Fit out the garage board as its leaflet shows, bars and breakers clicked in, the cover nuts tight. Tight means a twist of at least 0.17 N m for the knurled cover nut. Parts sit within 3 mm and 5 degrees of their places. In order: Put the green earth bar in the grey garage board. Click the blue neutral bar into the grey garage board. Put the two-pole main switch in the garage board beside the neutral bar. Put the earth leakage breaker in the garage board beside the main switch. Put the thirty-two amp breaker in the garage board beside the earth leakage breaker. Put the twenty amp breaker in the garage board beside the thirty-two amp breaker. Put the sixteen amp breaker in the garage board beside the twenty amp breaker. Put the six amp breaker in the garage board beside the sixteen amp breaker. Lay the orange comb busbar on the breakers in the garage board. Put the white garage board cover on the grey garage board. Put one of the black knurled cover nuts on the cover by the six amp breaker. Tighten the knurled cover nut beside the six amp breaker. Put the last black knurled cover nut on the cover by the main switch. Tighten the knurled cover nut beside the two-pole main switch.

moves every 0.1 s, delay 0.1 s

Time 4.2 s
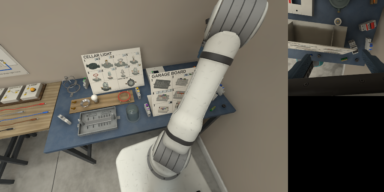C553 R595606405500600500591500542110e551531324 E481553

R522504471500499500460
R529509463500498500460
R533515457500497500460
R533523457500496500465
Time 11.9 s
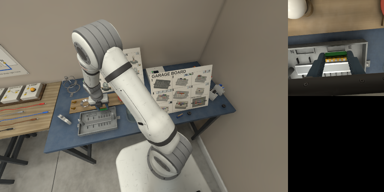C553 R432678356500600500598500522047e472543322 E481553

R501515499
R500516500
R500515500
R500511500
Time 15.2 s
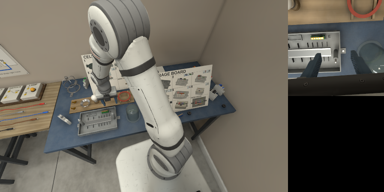C553 R454657355500600500596500527066e495525311 E481553

R562487497500496500500
R563491497500496499500
R563495497499497499500
R563497497497496500500
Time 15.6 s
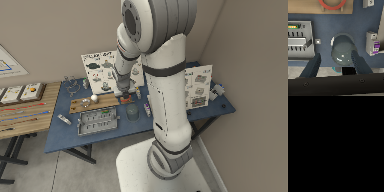C553 R481652353499600499595501532066e511519304 E481553

R563499496497496501500
R564501496497496501500
R564502496496496500500
R563504496496496500500
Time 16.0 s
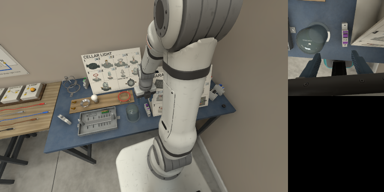C553 R508651352497600495593505537066e521518302 E481553

R563506496497497501500
R564508496497497500500
R563512497498497500500
R562517497499497500500
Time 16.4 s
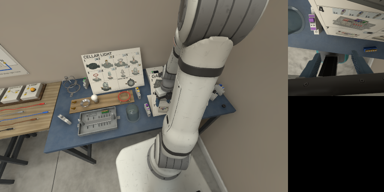C553 R535654350495599490590509542066e531519306 E481553

R558524497499497499500
R552530498500497499500
R538534499500498499500
R524533499
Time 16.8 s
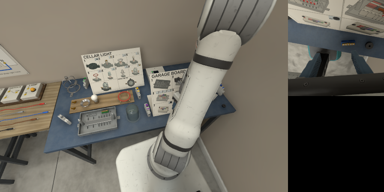C553 R556663349494599489589510545066e542524315 E481553

R511526500500499499500
R504517500
R501508500
hold
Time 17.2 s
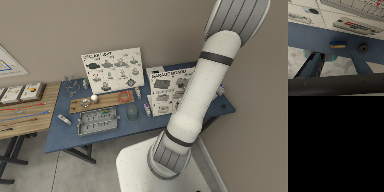C553 R563674348495599489588510546066e550530324 E481553

hold
R500500500
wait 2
R500506500
R500513500
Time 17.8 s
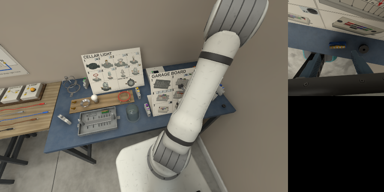C553 R563675348495599489588509546066e550531325 E481553

R499521500
R499526500500501500500
R500524500
R500517500500500500470
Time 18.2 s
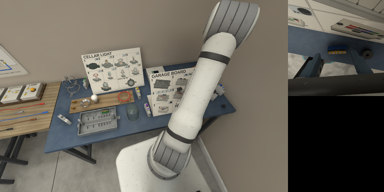C553 R562685348495599489589509545066e554538334 E481553

R500508500
hold
hold
hold
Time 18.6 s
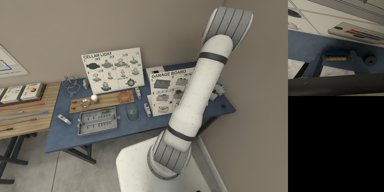C553 R563688348495599489589509546054e555540336 E481553

hold
hold
hold
R500494500
R498486500
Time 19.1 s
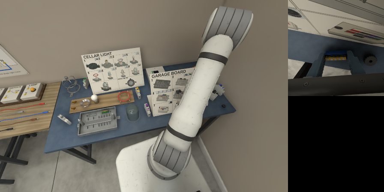C553 R563688349495599489589509546047e555540336 E481553

R490475500500501500500
R480465501
R468460501500502500500
R458459502500503500500
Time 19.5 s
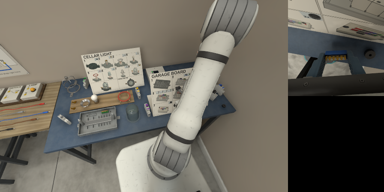C553 R558678349496599489589509545047e548532328 E481553

R450463502500503500500
R446469503501503500500
R443476503502503500500
R440480503502503500500
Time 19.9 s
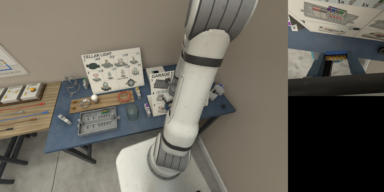C553 R535660350497600491591507540047e528520310 E481553

R439484502503503499500
R438487502504503499500
R438488502503503500500
R438490502503503500500
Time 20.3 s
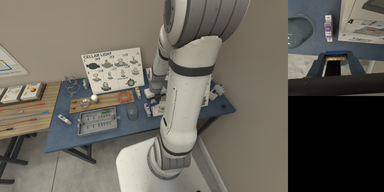C553 R512654351499600495593503537047e520518303 E481553

R437493502502503500500
R436495501501503500500
R436499501499503500500
R436503501498503500500
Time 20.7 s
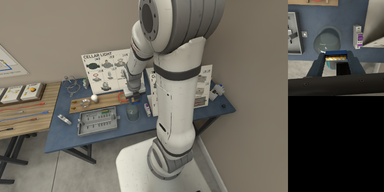C553 R481650351501600498595500532047e508520303 E481553

R437508501497503500500
R438513500497503500500
R439518500498503500500
R440522500498502500500
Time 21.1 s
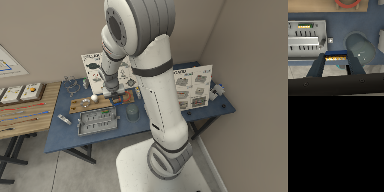C553 R454654351502600495596500528047e492527311 E481553

R441524500498502500500
R441525500
R442525500499502501500
R445525500500502501500
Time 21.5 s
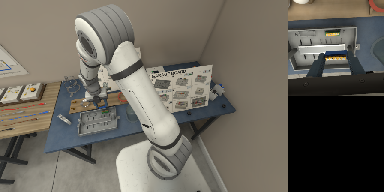C553 R429664351503600492597499525047e474538317 E481553

R454525500
R466524500500501500500
R481520501
R492515501
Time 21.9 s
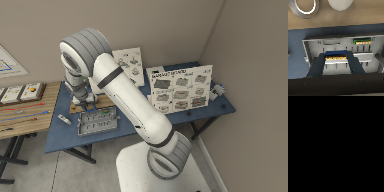C553 R411674351503600492597499523047e462549320 E481553

R498508500
hold
hold
hold
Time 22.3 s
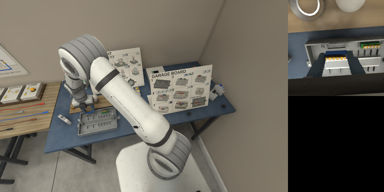C553 R410677351502600492597500523047e461551320 E481553

hold
R501505501500502500500
R502510501500504500500
R501515501
R501517500500502500500
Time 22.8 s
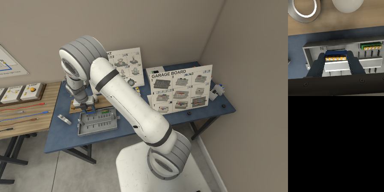C553 R410681351502600492598500520047e460553321 E481553

R501515500
R501512500
R500510500
R500509500
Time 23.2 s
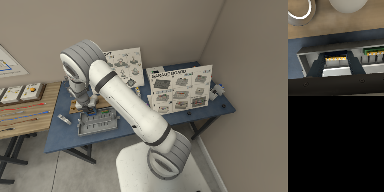C553 R411686351502600492598499519047e458556323 E481553

R500512500
R500515500500500501500
R500516500
hold
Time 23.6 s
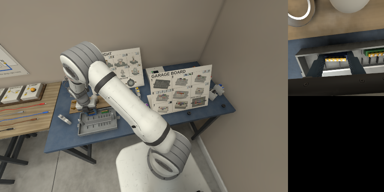C553 R410688352502600493598499519048e457557323 E481553

hold
R500512500
R500514500
R500514500
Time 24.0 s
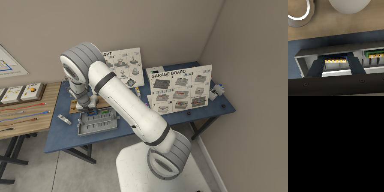C553 R410688352502600493598499519048e456558324 E481553

hold
hold
R500517500
R500519500
hold
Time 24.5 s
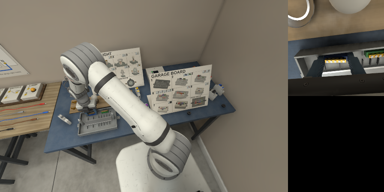C553 R410688352503600493598498519048e455558324 E481553

hold
R500522500
R500524500
hold
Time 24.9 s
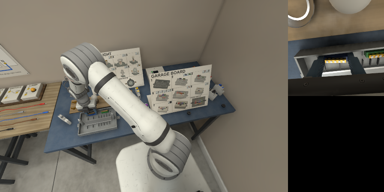C553 R410688353503600493598499519048e455558325 E481553

hold
R500511500
R500500500
R500498499
hold
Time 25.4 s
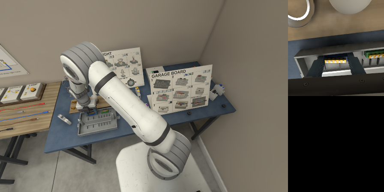C553 R411688351502600492598499519048e457557323 E481553

R500499500
hold
R500498500
R500492500
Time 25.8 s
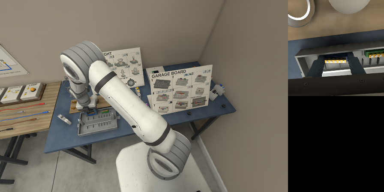C553 R411687351502600492598500519048e458557323 E481553

R500486500
R500484500
R500486500
R500492500
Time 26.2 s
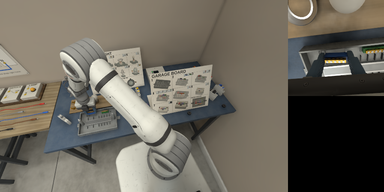C553 R411682351502600493598500519048e460553321 E481553

hold
R500500500
hold
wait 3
R500505500500501500500
